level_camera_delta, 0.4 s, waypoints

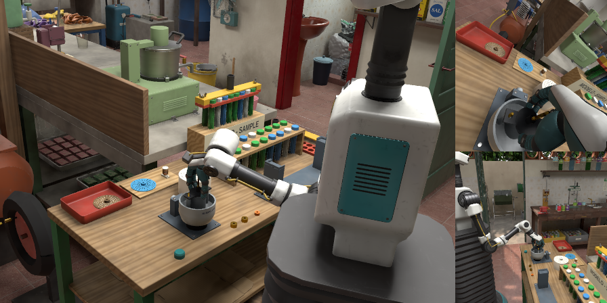R -45 751 1281, 0 100 1, -52 0 85, 44, tips 15 17 124, 25 76 125, 7 76 125, -10 41 60, -21 41 54. Base. Camera 881, 3 43 90, 100 -6 0

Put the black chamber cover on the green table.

R500490499501500501485t504542485i497477494m499477492r500501497l500501497 B500500500
